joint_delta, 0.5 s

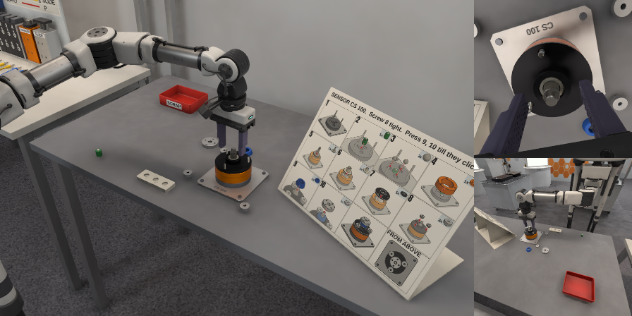R joints 2 101 92 81 -101 -90 -80, 669 -401 110, 0 0 -100, 5 100 0, 54. Torso joints 662. Base. Camera -76 -910 693, 69 46 -57, 55 -83 0

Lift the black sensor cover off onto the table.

R505475519498522524466460 B500500500
